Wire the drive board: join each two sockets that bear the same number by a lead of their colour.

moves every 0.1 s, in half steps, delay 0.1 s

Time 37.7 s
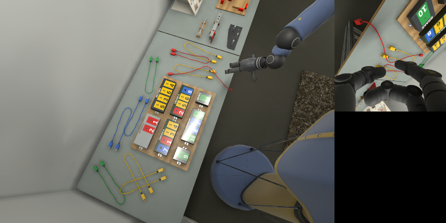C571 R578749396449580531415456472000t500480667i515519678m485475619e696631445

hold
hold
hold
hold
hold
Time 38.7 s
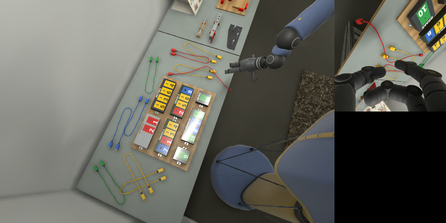C571 R578749396449580531415456472000t500480667i515519678m485475619e696631444

hold
hold
hold
hold
hold
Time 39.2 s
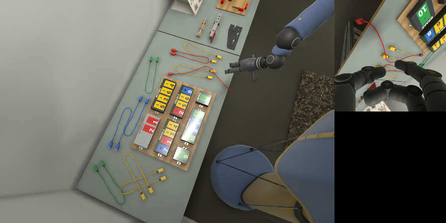C571 R578749396449580531415456472000t500480667i515519678m485475619e696631444

hold
hold
hold
hold
hold
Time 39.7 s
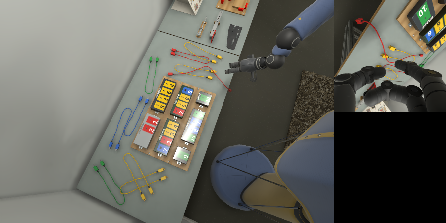C571 R578749396449580531415456472000t500480667i515519678m485475619e696631444

hold
hold
hold
hold
hold
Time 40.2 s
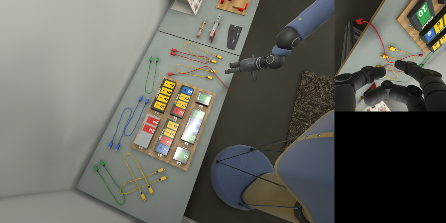C571 R578749396449580531415456472000t500480667i515519678m485475619e696631444

B497501500
B488504500
B475509500
B461514500
B451518499
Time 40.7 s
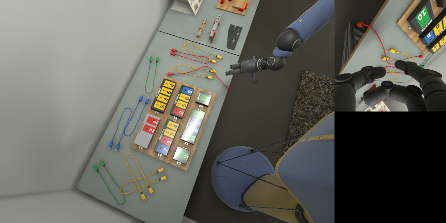C571 R580749392449580531415456472000t500480667i515519678m485475619e698631440

B446519500
B446519500
B453516500
B464513499
B479508500
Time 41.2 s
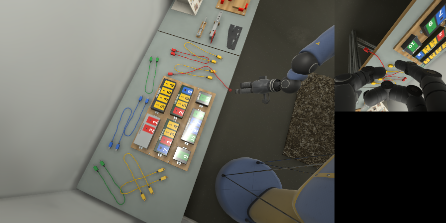C571 R589748364449580532415456472000t500480667i515519678m485475619e707631414

hold
hold
hold
hold
hold
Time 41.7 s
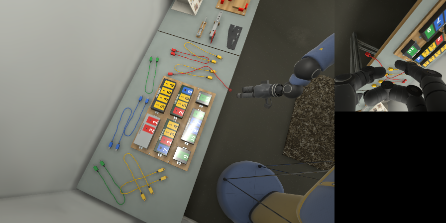C571 R590749361449580531415456472000t500480667i515519678m485475619e709631408

hold
hold
hold
hold
R500486529498514498500
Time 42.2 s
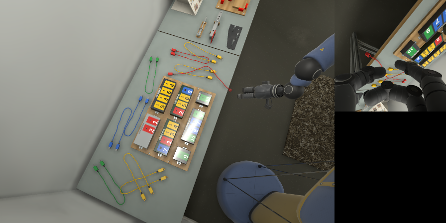C571 R591748359449580531415456472000t500480667i515519678m485475619e709631408

R502474559497530496500
R501472573499542496500e458488506
R501478573500548498500e451514502
R503490575502552498500e436516505
R501500577504550499500e427506503
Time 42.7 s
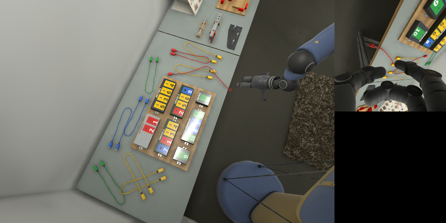C571 R591745373459581541410457495000t500480667i515519678m485475619e702629409

R499510566506540501500e439504500
R501526545504526499500
R503520524504514499500
R502508508
hold
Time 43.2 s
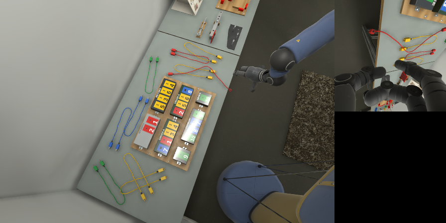C571 R592749389473580553412457521000t500480667i515519678m485475619e691631409

hold
hold
hold
hold
R497496496
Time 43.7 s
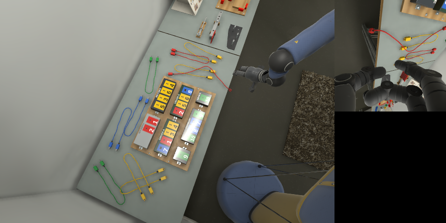C571 R592749389473580554412456521000t500480667i515519678m485475619e689632409

hold
R497496495
hold
hold
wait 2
R499498496500498498500
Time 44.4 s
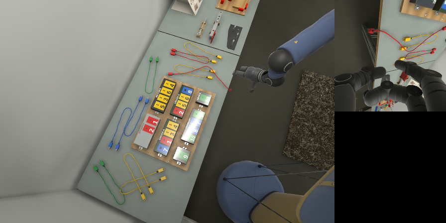C571 R591749389473580554412456521000t500480667i515519678m485475619e689632409

R499498494502496498500
R497496495501494496500
R496496493501492496500
R494498491503490493500
R496500489502488491500
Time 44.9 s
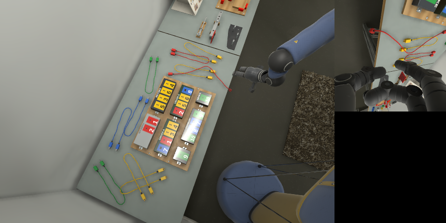C571 R591749388473580553410459516000t500480667i515519678m485475619e689631409

R494498489504488491500
R494498489504486489500
R493498487503482487500
R493498487503480487500
R493498485505480487500
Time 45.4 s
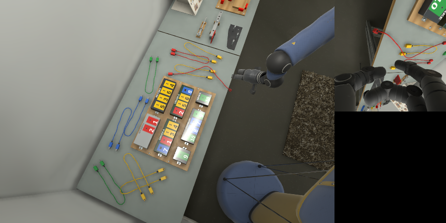C571 R589749386473581552405468502000t500480667i515519678m485475619e685631409

R491500486507478484500
R489500484507474482500
R491498484507474482500
R491498484506472480500e484488501
R491498484506470480500e484484499
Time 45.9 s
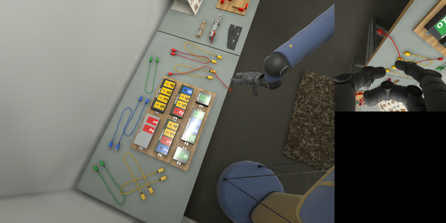C571 R587750383474582551404482479000t500480667i515519678m485475619e680629409

R490500482506468478500e486488501
R492500481508466478500
R490498482508464478500
R488498482509464476500
R490500482509462474500
